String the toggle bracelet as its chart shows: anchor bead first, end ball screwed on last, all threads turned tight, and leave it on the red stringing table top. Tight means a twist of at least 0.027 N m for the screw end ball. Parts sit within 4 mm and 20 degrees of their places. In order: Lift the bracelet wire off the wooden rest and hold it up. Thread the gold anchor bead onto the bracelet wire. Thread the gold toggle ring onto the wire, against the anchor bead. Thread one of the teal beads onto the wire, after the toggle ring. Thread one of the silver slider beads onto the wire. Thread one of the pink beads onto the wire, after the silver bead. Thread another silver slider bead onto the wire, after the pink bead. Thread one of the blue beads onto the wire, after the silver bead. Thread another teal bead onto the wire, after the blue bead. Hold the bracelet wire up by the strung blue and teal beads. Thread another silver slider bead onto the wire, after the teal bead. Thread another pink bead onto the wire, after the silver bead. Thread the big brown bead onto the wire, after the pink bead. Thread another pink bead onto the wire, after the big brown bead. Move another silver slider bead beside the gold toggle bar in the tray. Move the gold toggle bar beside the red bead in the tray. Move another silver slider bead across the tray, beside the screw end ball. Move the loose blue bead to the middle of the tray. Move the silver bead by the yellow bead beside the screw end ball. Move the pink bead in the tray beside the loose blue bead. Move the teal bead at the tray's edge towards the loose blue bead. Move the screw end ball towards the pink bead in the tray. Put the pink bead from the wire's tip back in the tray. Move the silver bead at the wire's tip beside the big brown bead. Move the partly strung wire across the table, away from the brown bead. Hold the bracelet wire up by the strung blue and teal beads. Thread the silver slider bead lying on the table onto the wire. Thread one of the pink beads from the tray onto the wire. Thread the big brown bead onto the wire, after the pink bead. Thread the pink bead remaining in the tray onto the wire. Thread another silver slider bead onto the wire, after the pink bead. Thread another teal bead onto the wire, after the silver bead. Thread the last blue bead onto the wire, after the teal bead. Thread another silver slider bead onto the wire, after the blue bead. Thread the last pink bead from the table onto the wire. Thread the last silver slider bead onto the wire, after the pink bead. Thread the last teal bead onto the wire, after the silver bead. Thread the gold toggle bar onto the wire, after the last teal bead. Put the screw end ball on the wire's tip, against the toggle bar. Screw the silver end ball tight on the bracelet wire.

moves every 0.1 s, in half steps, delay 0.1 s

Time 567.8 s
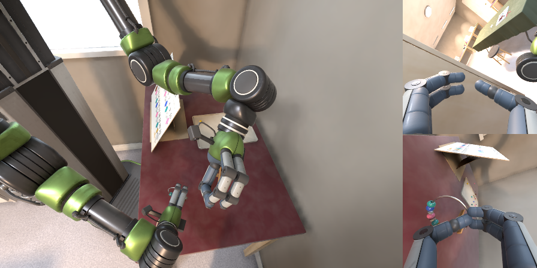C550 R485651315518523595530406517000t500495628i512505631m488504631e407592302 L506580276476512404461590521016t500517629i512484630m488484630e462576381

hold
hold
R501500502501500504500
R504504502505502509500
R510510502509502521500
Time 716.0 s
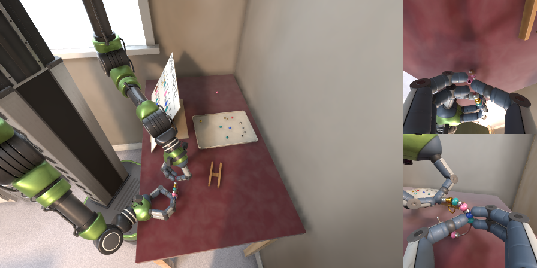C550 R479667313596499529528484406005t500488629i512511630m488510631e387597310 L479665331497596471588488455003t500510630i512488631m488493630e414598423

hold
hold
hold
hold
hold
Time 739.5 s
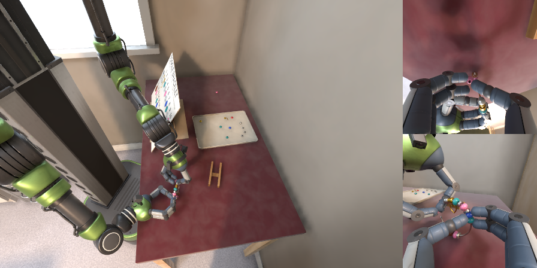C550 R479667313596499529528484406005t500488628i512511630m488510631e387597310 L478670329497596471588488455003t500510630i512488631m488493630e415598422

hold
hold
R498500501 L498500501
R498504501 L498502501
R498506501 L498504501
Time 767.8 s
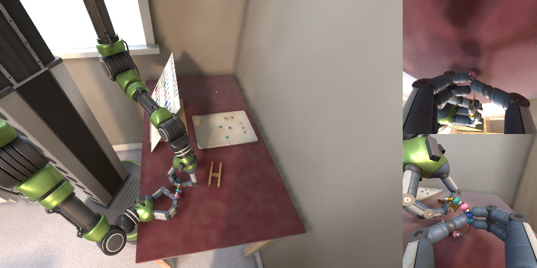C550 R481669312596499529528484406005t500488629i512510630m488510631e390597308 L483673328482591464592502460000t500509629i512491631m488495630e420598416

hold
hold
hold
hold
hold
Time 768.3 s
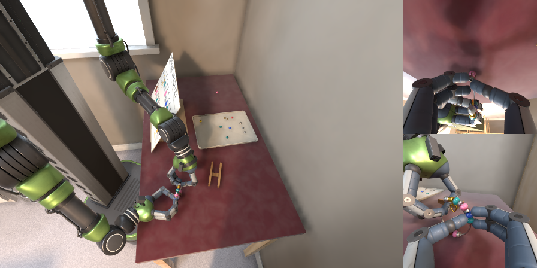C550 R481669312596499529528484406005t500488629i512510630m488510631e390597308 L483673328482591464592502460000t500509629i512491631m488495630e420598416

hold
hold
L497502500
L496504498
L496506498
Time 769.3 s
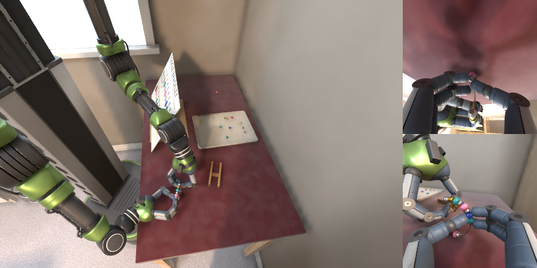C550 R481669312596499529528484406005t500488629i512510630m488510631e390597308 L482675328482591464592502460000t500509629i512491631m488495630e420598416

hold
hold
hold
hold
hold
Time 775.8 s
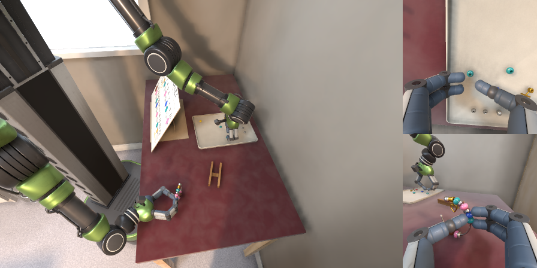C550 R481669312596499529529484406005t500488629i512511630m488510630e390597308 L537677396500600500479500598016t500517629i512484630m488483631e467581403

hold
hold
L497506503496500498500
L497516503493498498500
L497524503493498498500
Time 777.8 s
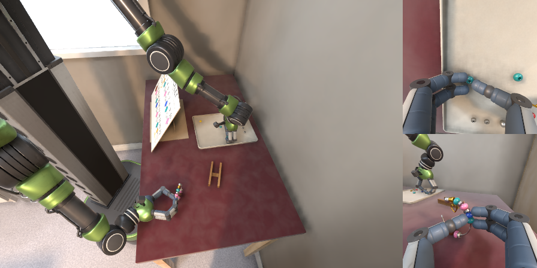C550 R481669312596499529528484406005t500488628i512511630m488510630e390597308 L537682396501600497479503598004t500512629i512488631m488493631e470579403

Lt500496499i500505499m500500499
hold
hold
L498502501
hold
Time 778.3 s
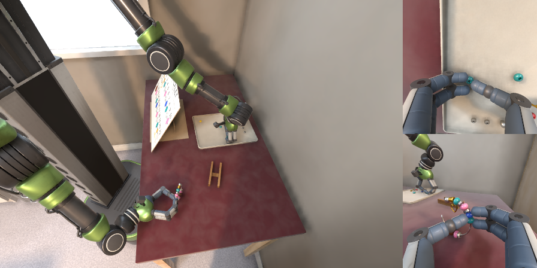C550 R481669312596499529528484406005t500488628i512511630m488510630e390597308 L537682396501600497479504598002t500510629i512489631m488493630e470579403

hold
L497498503
L497490503
L497482503
L497472500
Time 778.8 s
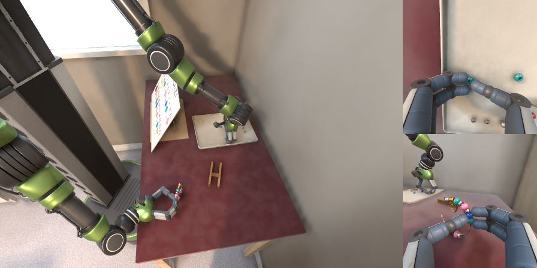C550 R481669312596499529528484406005t500488628i512511630m488510630e390597308 L537682396501600497479504598002t500510629i512489631m488493630e470579403

L497464500t500499500
L497460500m500499500
L496468501
hold
hold
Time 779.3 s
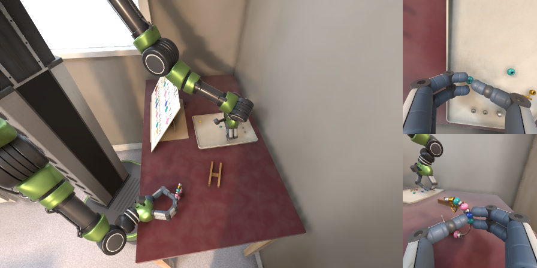C550 R481669312596499529528484406005t500488628i512511630m488510630e390597308 L537676396501600497479504598002t500510629i512489632m488493630e465583404

hold
hold
hold
hold
hold
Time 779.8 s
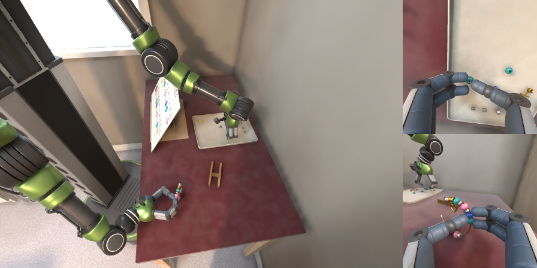C550 R481669312596499529529484406005t500488628i512511630m488510630e390597308 L536675396501600497479504598003t500510629i512489632m488493630e464583405

hold
hold
hold
hold
L495484491499512498500
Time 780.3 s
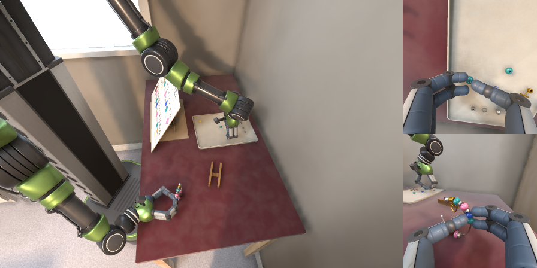C550 R481669312596499529528484406005t500488628i512511630m488510630e390597308 L536675396501600497479503598003t500510629i512489632m488493630e464583405

L490466478496526495500
L474444452495540494500
L460428427492548493500
L446424404491552492500
L436432392491554492500
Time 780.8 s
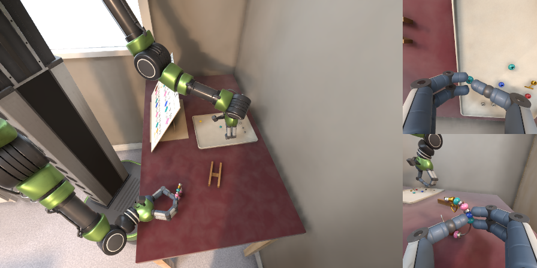C550 R481669312596499529529484406005t500488628i512511630m488510630e390597308 L534669390503600494495506600003t500510629i512489632m488493630e455588405

L427446387492556491500i500504497m500501500
L420462385492556491500i500505497
L413480385491558492500t500498499
L409496386491560492500
L404512390491564492500
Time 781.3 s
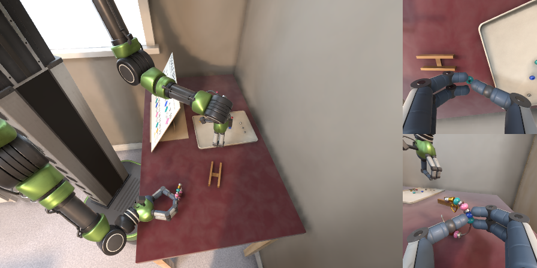C550 R481669312596499529528484405005t500488628i512511630m488510630e390597308 L521659369505599488531510595002t500510629i512489632m488493630e440594405

L401524395491566492500
L400534401491570492500
L401538405490572490500
L404536413490576490500
L411530420488578492500
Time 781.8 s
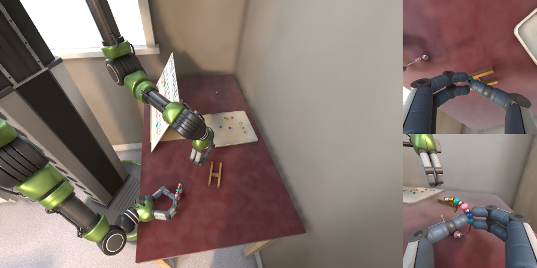C550 R481669312596499529528484406005t500488628i512511630m488510630e390597308 L503663348504598481569511572002t500510629i512489632m488493630e428596408

L422520432488578492500
L434512440487578490500
L447504450487578490500
L458498457487578490500
L471496470490574490500
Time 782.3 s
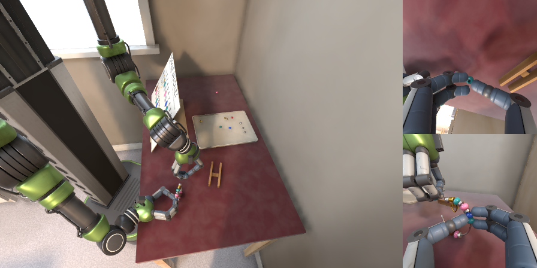C550 R481669312596499529528484406005t500488628i512511630m488510630e390597308 L488667335498596474596510528002t500510629i512489632m488493630e422597413

L482498478491566492500
Rm500497498 L489508486492546493500
L494516489495526497500
L497520493
L498520494
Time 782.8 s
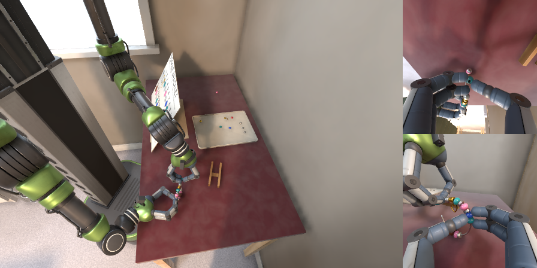C550 R481669312596499529528484406005t500489628i512511630m488510630e390597308 L484668330491595471599506489002t500510629i512489632m488493630e420598415

L497512497
hold
hold
hold
L498500501
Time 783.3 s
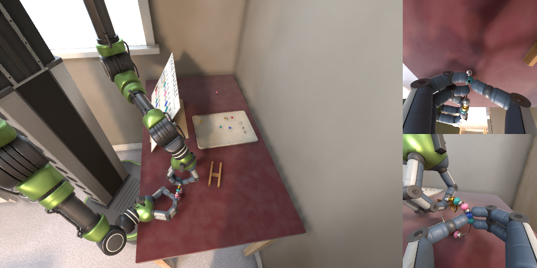C550 R481669312596499529528484405005t500489628i512511630m488511630e390597308 L484671329491595470599505487002t500510629i512489632m488493630e420598415

hold
hold
hold
hold
hold
L497506500
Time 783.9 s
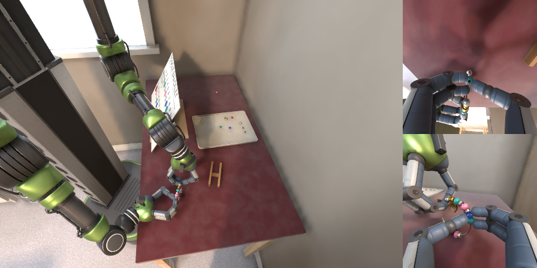C550 R481669312596499529528484405005t500489628i512511630m488511630e390597308 L484671329491595470599505487002t500510629i512489632m488493630e420598415

L499512498
L497514497
L499512498
L499510498
L499508498
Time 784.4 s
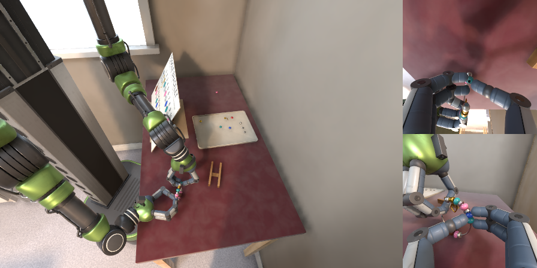C550 R481669312596499529528484405005t500489628i512511630m488511630e390597308 L484673328491595471599505487002t500510629i512489632m488493630e421597414

L499506498
L499504498
hold
hold
L498500501
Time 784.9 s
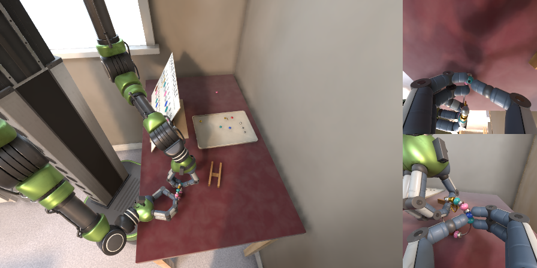C550 R481669312596499529528484405005t500489628i512511630m488511630e390597308 L484674328491595470599505487002t500510629i512489632m488493630e421597413

hold
hold
L497502500
L497504500
L497508497
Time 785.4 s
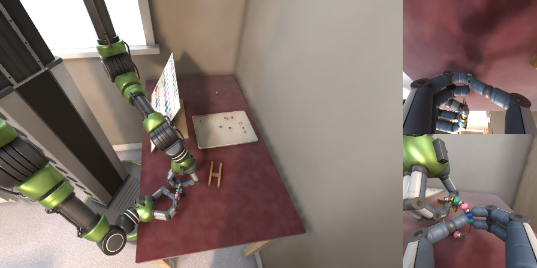C550 R481669312596499529528484406005t500489628i512511630m488511630e390597308 L484674328491595470599505487002t500510629i512489632m488493630e421597413

L497508497
hold
hold
hold
L498500501
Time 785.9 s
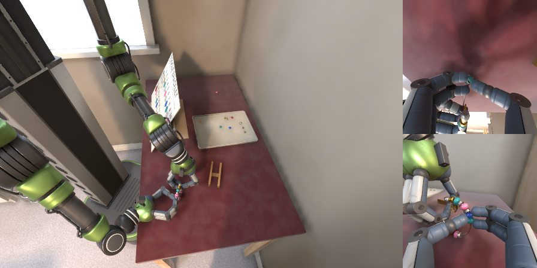C550 R481669312596499529528484405005t500489628i512511630m488511630e390597308 L484676327491595471599505487002t500510629i512489632m488493630e422597413

hold
hold
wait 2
Lt500499499i500504497
Lt500499500i500501499
Lt500501500i500499500m500499500
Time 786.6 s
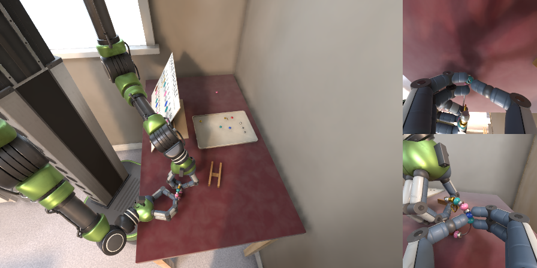C550 R481669312596499529528484405005t500489628i512511630m488511630e390597308 L484676327491595470599505487002t500510629i512489632m488493630e422597412

Lt500502500i500497500m500497500
Lt500504500i500496500m500496500
Lt500506500i500495500m500492500
Lt500506500i500495499m500492500
Li500497499m500493501
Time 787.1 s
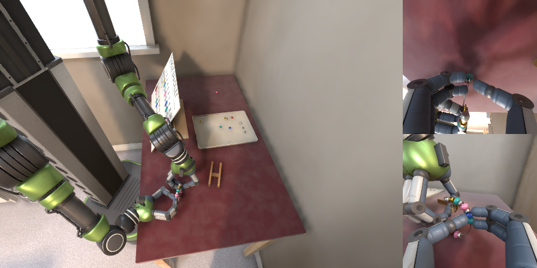C550 R481669312596499529528484405005t500489628i512511630m488511630e390597308 L484676327491595470599505487010t500514629i512485632m488489630e422597413

Li500499499
hold
hold
L500496503
L498492504
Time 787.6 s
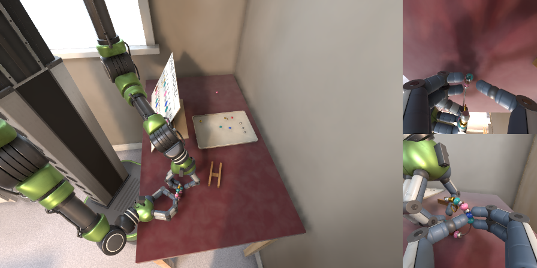C550 R481669312596499529528484406005t500489628i512511630m488511630e390597308 L484676327491595470599505487019t500518629i512482631m488483631e422597413

L499482506
L502474512501498502500i500501500
L509466518507490505500
L518460529510480510500
R498498501499500498500 L535456544516470513500
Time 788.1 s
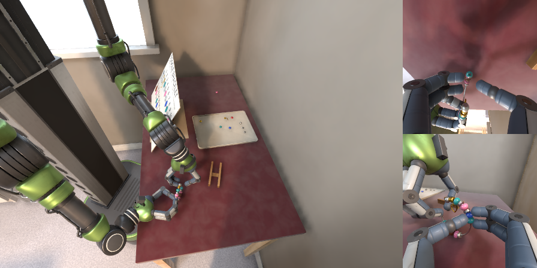C550 R481669312596499529529484406005t500489628i512511630m488511630e390597308 L484672329491595472599507489018t500518629i512483630m488483631e421597414

L552454561520462515500
L571454576523460515500
R498500501499500496500 L583458587523458515500
L593460594521458514500
R500498503499500496500 L598464596522458511500
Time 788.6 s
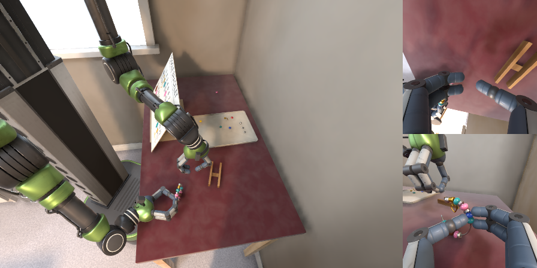C550 R481669312596498529528483406005t500489628i512511630m488511630e391597308 L496664341487597481598516515018t500518629i512483630m488483631e425597411

R500498503499500496500i500494496m500497499 L602470598520458509500
L600474599521458507500
L601478601519456505500
R500498500499500498500 L600484602520456502500
L595492606518454501500
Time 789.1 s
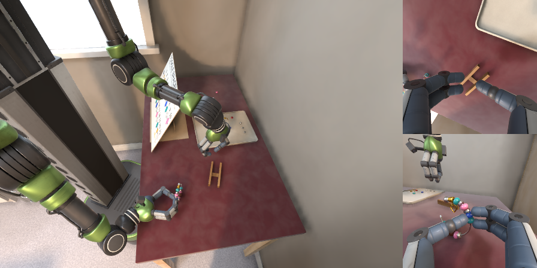C550 R481669313596496529528482406005t500489628i512511630m488511630e392596307 L515659360485598489588518544018t500518629i512483630m488483631e435595407

R499498498499500498500 L590502610518452501500
L581514614517452499500
L574524618516452495500
L562536622515454493500
L552544625514454492500
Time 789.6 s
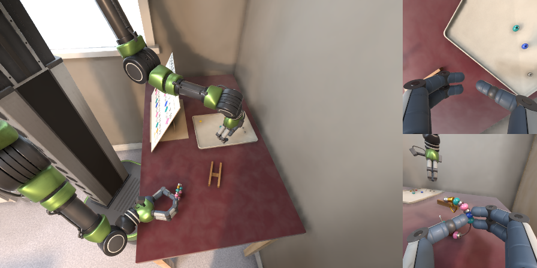C550 R481669312596496529528481406005t500489628i512511630m488510630e393596307 L532661381488599495570512570018t500518629i512483630m488483631e447592406

L542552626511454491500
L534558622510454490500
L527560614507454487500
L519558600507454487500
L512544572504460486500
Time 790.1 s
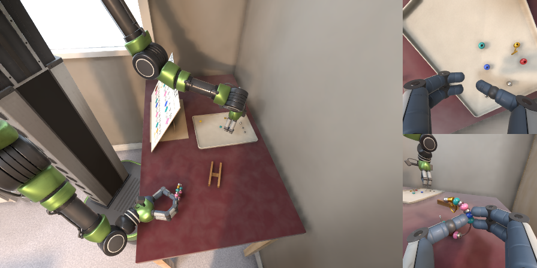C550 R481669312596496529528481406005t500489628i512511630m488511630e393596307 L540671404494600499546504589018t500518629i512483630m488483631e454589409

R498498501 L505530545502470490500
L500514523502482493500
hold
L498500504
hold
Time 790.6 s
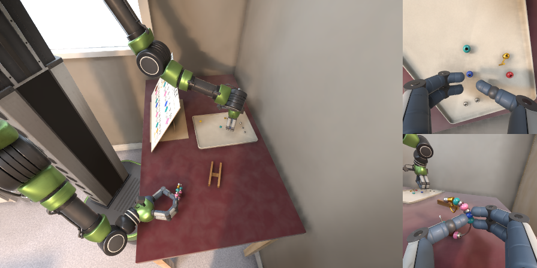C550 R481669312596496529528481406005t500489628i512511630m488511630e393596307 L541676412500600500531500595018t500518629i512483630m488483631e457588411

hold
hold
hold
hold
hold
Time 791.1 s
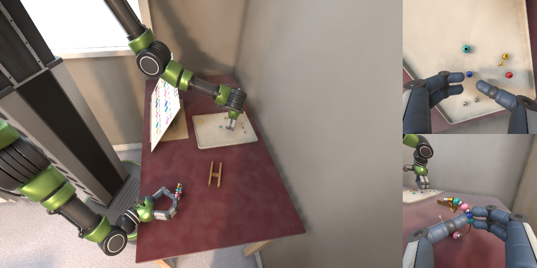C550 R481669312596496529528481406005t500489628i512511630m488511630e393596307 L541676412500600500531500595018t500518629i512483630m488483631e457588411

L497500500
L499508498496500501500
L499518498491500502500
L499524498
L499526498
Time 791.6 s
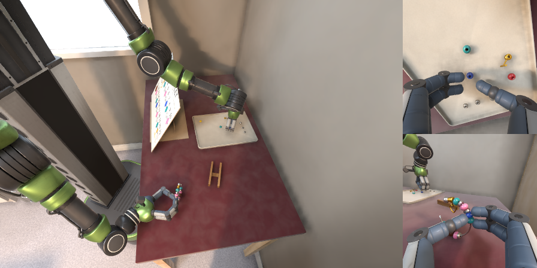C550 R481669312596496529528481406005t500489628i512511630m488511630e393596307 L541678411500600499531501595018t500518629i512483630m488483631e458588411

L497522500
L497518500
L498510501
hold
hold
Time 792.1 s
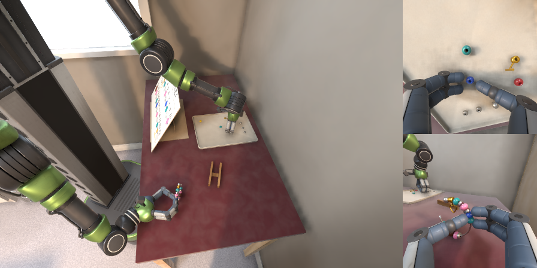C550 R481668312596496529528481406005t500489628i512511630m488511630e393596307 L541682411499600497531504595018t500518629i512483630m488483631e460586411

Lt500497501i500504500m500504500
Lt500496501i500505500m500505500
Lt500496501i500505500m500505500
Lt500496501i500505500m500505500
Lt500496500i500505500m500505500
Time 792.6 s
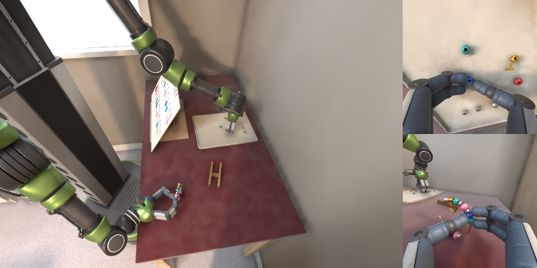C550 R481668312596496529528481406005t500489628i512511630m488511630e393596307 L541682411499600497531503595009t500514629i512488631m488487631e461586411

Lt500496500i500505500m500505500
Lt500501500i500500499m500505500
Li500499499m500505500
Lt500498499i500503498m500500499
Lt500496499i500504499m500500499
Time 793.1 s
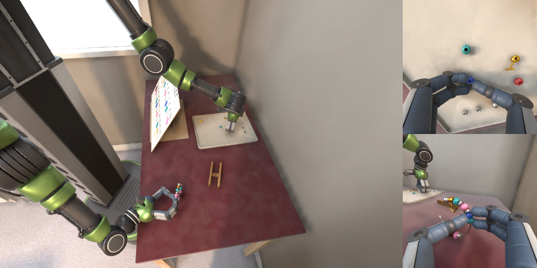C550 R481669312596496529528481406005t500489628i512511630m488511630e393596307 L541682411499600497531503595004t500512629i512489631m488494631e461586411

hold
L497502500m500500499
Lt500498499i500504498
L497504500
hold
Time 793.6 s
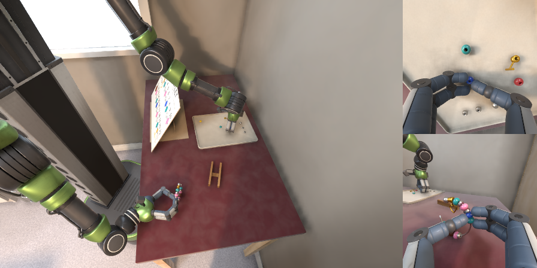C550 R481668312596496529528481406005t500489628i512511630m488511630e393596307 L541682411499600497531504595002t500511629i512489631m488494629e461586411

L497498500
L497492500
L497482500
L497472500
L497462500
L496460501
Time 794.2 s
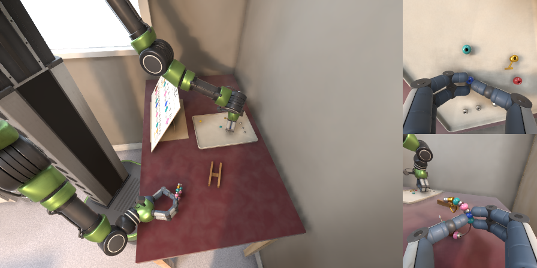C550 R481669312596496529528481406005t500489628i512511630m488511630e393596307 L541680411499600497531504595002t500511628i512489631m488494629e459587412

L496468501
hold
hold
hold
hold
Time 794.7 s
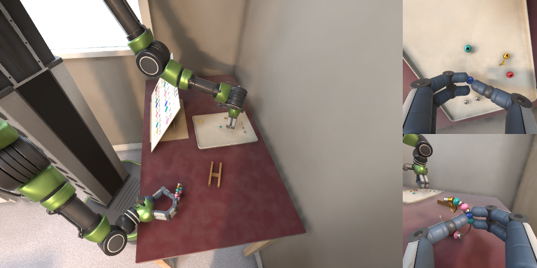C550 R481668312596496529528481406005t500489628i512511630m488511630e393596307 L541675411499600497531504595002t500511628i512489631m488494629e457588412

hold
hold
hold
hold
hold
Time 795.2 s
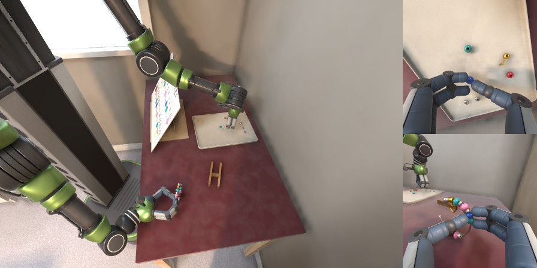C550 R481668312596496529528481406005t500489628i512511630m488511630e393596307 L541675411499600497531504595002t500511628i512489631m488494629e456588412

L499496498
L496482488498510504500
L489464473496522508500
L476448445495536509500
L461438419493546511500
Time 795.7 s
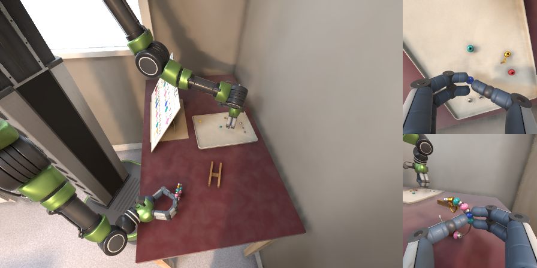C550 R481669312596496529528481406005t500489628i512511630m488511630e393596307 L541673410497600496534505594002t500511628i512489631m488494629e456589412

L447436399491550508500
L437440389489550506500
L428446388487550503500
L423454388486548501500
L418462389486548498500
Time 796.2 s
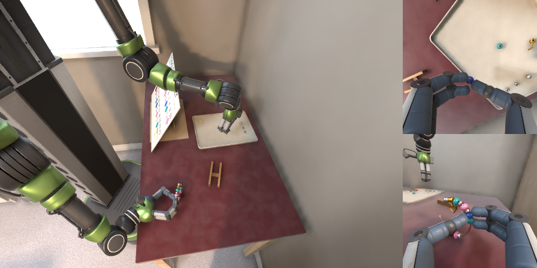C550 R481669312596496529528481406005t500489628i512511630m488511630e393596307 L532662392491599493561511579002t500511628i512489631m488494629e445593410

L414472390488548497500
L411480389486548496500i500505497
L408488389486548496500
L407496387485548494500
L407504390485548491500
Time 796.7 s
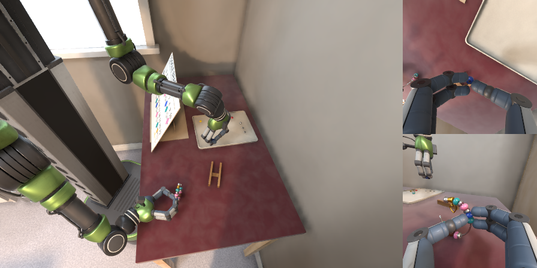C550 R481668312596496529528481406005t500489628i512511630m488511630e393596307 L514657368490599487584515552002t500511628i512489631m488494629e432596411

L407512390484548490500
L406518393484550490500
L408524392483552488500
L409530393482554484500
L413536398481558482500
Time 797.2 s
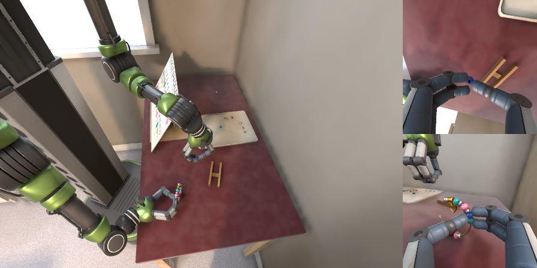C550 R481668312596496529528481406005t500489628i512511630m488511630e393596307 L497660347491598481597512520002t500511628i512489631m488494629e423597414

L421540405480562478500
L437538425480562478500
L456532445481558477500
L474528467485542484500
L488528482
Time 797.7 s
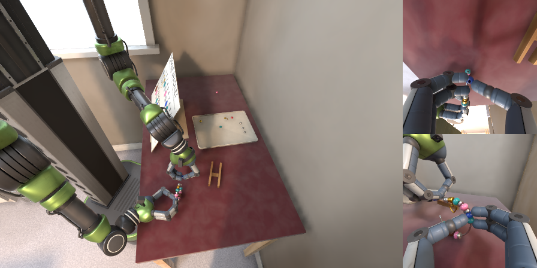C550 R481668312596496529528481406005t500489628i512511630m488511630e393596307 L484666331496596473598499481002t500511628i512489631m488494629e418598417

L494524489
L498522494
hold
L499508498499500498500
hold
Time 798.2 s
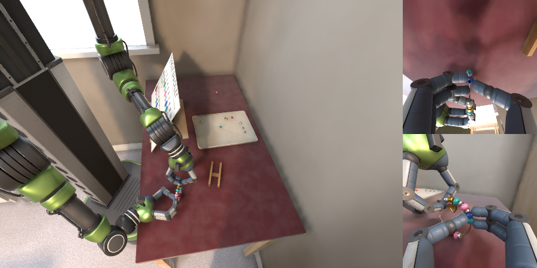C550 R481669312596496529528481406005t500489628i512511630m488511630e393596307 L483671329496595470596496474002t500511628i512489631m488494629e418598417

hold
hold
hold
hold
hold
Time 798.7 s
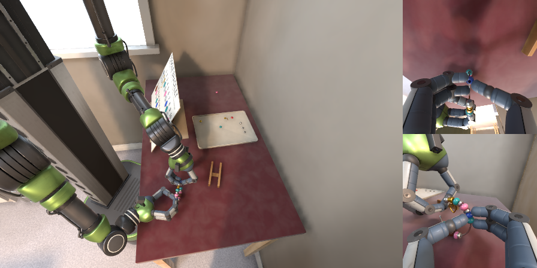C550 R481668312596496529528481406005t500489628i512511630m488511630e393596307 L483671329497595470596495474002t500511628i512489631m488494629e418598417

hold
Lt500499500i500506497
hold
hold
hold
